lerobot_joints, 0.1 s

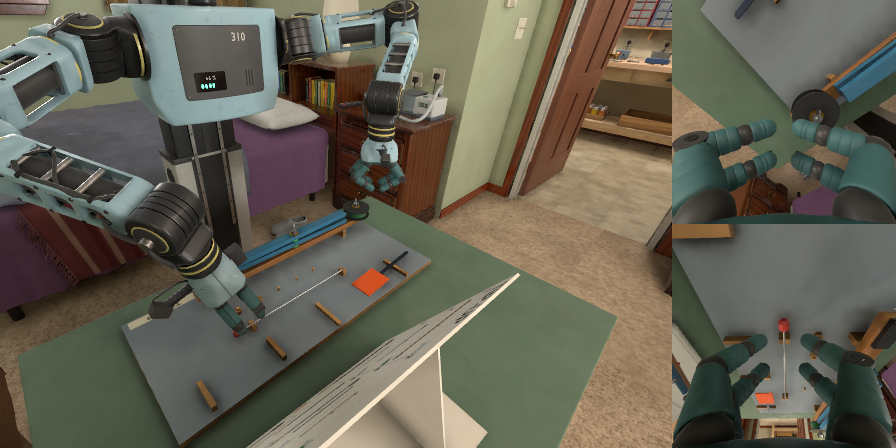R joints 71 54 -89 89 95 -65 -149, 501 -219 847, 0 32 -95, -100 0 0, 34, tips 19 -25 131, 19 25 131, -19 25 131, -19 -24 131. L joints 109 51 -126 117 -89 66 -70, 415 206 897, 0 1 -100, -66 -75 0, 13, tips 19 14 109, 19 -14 109, -19 -15 109, -19 15 109. Torso joints 709. Base. Camera 883 -379 1274, -60 58 -54, 68 73 3
{"right_j1.pos": 70.9, "right_j2.pos": 53.8, "right_j3.pos": -88.7, "right_j4.pos": 88.7, "right_j5.pos": 95.4, "right_j6.pos": -65.0, "right_j7.pos": -149.4, "right_grip.pos": 30, "right_thumb_x.pos": 18.6, "right_thumb_y.pos": -24.7, "right_thumb_z.pos": 130.8, "right_index_x.pos": 18.6, "right_index_y.pos": 25.1, "right_index_z.pos": 130.9, "right_middle_x.pos": -18.6, "right_middle_y.pos": 24.8, "right_middle_z.pos": 130.9, "right_ring_x.pos": -18.6, "right_ring_y.pos": -24.4, "right_ring_z.pos": 131.2, "left_j1.pos": 108.6, "left_j2.pos": 51.3, "left_j3.pos": -125.9, "left_j4.pos": 116.7, "left_j5.pos": -89.0, "left_j6.pos": 66.3, "left_j7.pos": -69.9, "left_grip.pos": 11, "left_thumb_x.pos": 18.5, "left_thumb_y.pos": 14.4, "left_thumb_z.pos": 108.8, "left_index_x.pos": 18.6, "left_index_y.pos": -14.3, "left_index_z.pos": 108.9, "left_middle_x.pos": -18.6, "left_middle_y.pos": -14.6, "left_middle_z.pos": 109.2, "left_ring_x.pos": -18.6, "left_ring_y.pos": 14.6, "left_ring_z.pos": 108.7, "t1.pos": 709.2, "forward.pos": 0.0, "left.pos": 0.0, "turn_left.pos": 0.0}

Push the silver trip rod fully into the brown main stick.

{"right_j1.pos": 69.1, "right_j2.pos": 52.8, "right_j3.pos": -88.9, "right_j4.pos": 86.9, "right_j5.pos": 95.4, "right_j6.pos": -63.4, "right_j7.pos": -150.6, "right_grip.pos": 23, "right_thumb_x.pos": 18.6, "right_thumb_y.pos": -21.4, "right_thumb_z.pos": 130.8, "right_index_x.pos": 18.6, "right_index_y.pos": 20.6, "right_index_z.pos": 130.9, "right_middle_x.pos": -18.6, "right_middle_y.pos": 19.8, "right_middle_z.pos": 130.9, "right_ring_x.pos": -18.6, "right_ring_y.pos": -20.0, "right_ring_z.pos": 131.1, "left_j1.pos": 108.6, "left_j2.pos": 51.3, "left_j3.pos": -125.9, "left_j4.pos": 116.7, "left_j5.pos": -89.0, "left_j6.pos": 66.3, "left_j7.pos": -69.9, "left_grip.pos": 11, "left_thumb_x.pos": 18.5, "left_thumb_y.pos": 13.6, "left_thumb_z.pos": 108.7, "left_index_x.pos": 18.6, "left_index_y.pos": -14.5, "left_index_z.pos": 108.9, "left_middle_x.pos": -18.6, "left_middle_y.pos": -14.8, "left_middle_z.pos": 109.3, "left_ring_x.pos": -18.6, "left_ring_y.pos": 14.8, "left_ring_z.pos": 108.9, "t1.pos": 709.1, "forward.pos": 0.1, "left.pos": 0.0, "turn_left.pos": 0.0}
